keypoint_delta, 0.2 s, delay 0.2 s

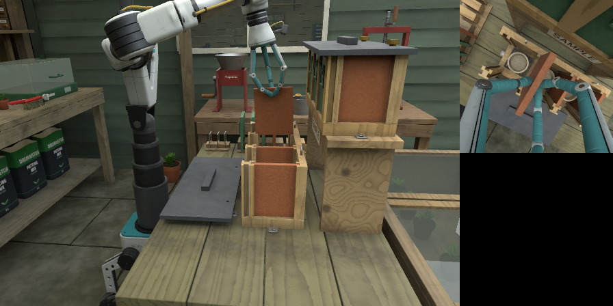R 126 191 1001, 22 97 0, -11 3 -99, 6, tips 0 -13 198, 4 6 196, -4 6 197. Base. Camera 500, -1 36 93, 100 2 0

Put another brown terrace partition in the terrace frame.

R505503500494501505493501496t500520493i484487491m516487491 B500500500
